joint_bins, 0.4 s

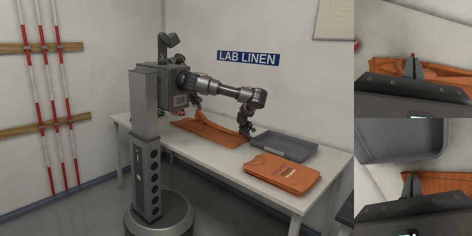R joints 74 62 -112 108 -28 -36 28, 526 -405 28, 53 0 -85, -85 0 -53, 4. L joints 102 5 -126 115 -65 -39 19, 544 97 145, 60 0 -80, 0 -100 0, 4. Torso joints 781. Base. Camera -986 -1258 736, 64 69 -32, 73 -68 1

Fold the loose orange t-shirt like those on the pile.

128 129 128 128 128 128 128 2 109 105 108 140 108 100 180 1 127 128 128 128
